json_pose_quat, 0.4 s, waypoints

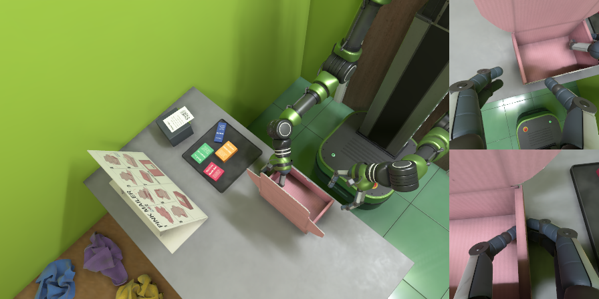R 702 -148 27, 66 1 -75, 1 -100 0, 9, tips 0 -14 143, 12 13 145, -12 12 145. L 595 85 152, 54 -18 -82, -31 -95 1, 69, tips 0 44 145, 12 -43 147, -12 -43 147. Base. Camera 1033 159 1304, -23 -38 -90, -71 70 -12
{"right": {"position": [0.702, -0.148, 0.027], "rotation": [0.003, -0.935, -0.005, -0.353], "gripper": 0.009, "thumb": [0.000, -0.014, 0.143], "index": [0.012, 0.013, 0.145], "middle": [-0.012, 0.012, 0.145]}, "left": {"position": [0.595, 0.085, 0.152], "rotation": [0.049, 0.943, -0.148, 0.295], "gripper": 0.069, "thumb": [0.000, 0.044, 0.145], "index": [0.012, -0.043, 0.147], "middle": [-0.012, -0.043, 0.147]}, "base": [0.000, 0.000, 0.000]}

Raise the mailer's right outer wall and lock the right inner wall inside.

{"right": {"position": [0.695, -0.150, 0.069], "rotation": [0.003, -0.937, -0.005, -0.349], "gripper": 0.018, "thumb": [0.000, -0.021, 0.144], "index": [0.012, 0.019, 0.146], "middle": [-0.012, 0.020, 0.146]}, "left": {"position": [0.596, 0.096, 0.151], "rotation": [0.065, 0.928, -0.167, 0.326], "gripper": 0.068, "index": [0.012, -0.042, 0.147], "middle": [-0.012, -0.042, 0.147]}}
